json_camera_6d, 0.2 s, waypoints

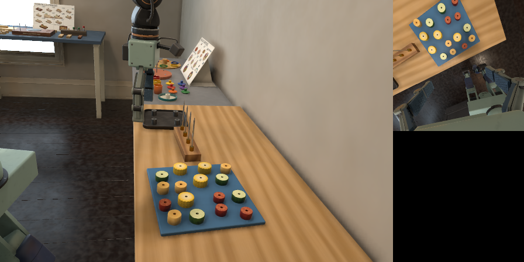R -137 -54 812, -9 90 42, -2 42 -91, 138. Base. Camera 578, 9 -90 -42
{"arm": {"position": [-0.137, -0.054, 0.812], "rotation": [0.996, 0.090, 0.019, -0.020, 0.419, -0.908], "gripper": 0.138}, "base": [0.000, 0.000, 0.000]}

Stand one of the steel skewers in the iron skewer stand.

{"arm": {"position": [-0.136, -0.054, 0.812], "rotation": [0.996, 0.090, 0.020, -0.020, 0.418, -0.908], "gripper": 0.138}, "base": [0.012, 0.031, 0.025]}
